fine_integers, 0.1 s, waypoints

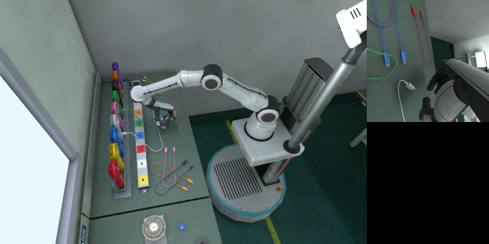R 574 -205 57, -8 51 -86, -87 -45 -19, 8, tips 24 45 154, 25 88 157, 9 62 106, -14 57 94, -30 56 85. Base. Camera 675 661 1137, -15 -62 -77, -97 24 -1
57384,-20510,5685,-23221,13407,4658,830,2417,4538,15432,2507,8784,15680,888,6211,10571,-1405,5712,9420,-3032,5559,8494,0,0,0

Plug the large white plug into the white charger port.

57227,-20574,4625,-24486,12997,5097,759,2423,4527,15429,2497,8781,15672,880,6214,10585,-1444,5709,9437,-2996,5561,8508,-14,-13,1
